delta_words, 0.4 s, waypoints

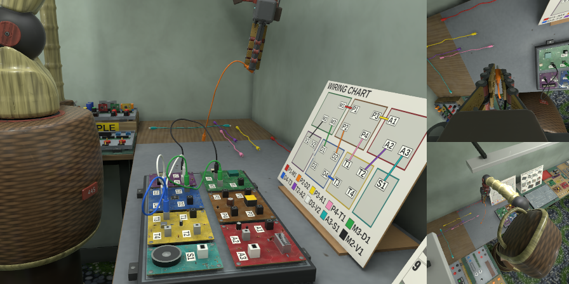R 117 41 1056, -15 97 18, -4 17 -98, 11. Base. Camera 1160, 0 26 97, 100 -1 0

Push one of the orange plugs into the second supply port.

R right 6 up 55 near 18 tipnear 9 cw 30 tipright 1 close 3 B500500500
